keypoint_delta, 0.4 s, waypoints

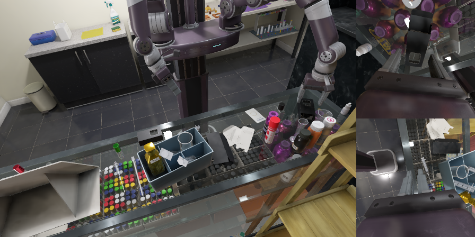R -65 500 668, 44 89 -11, 25 -24 -94, 15. L 510 617 665, 0 100 0, -93 0 36, 71. Base. Camera 682, -8 70 71, 99 11 0

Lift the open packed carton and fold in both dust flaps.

R500500500 L499516500499500497499500499 B500500500
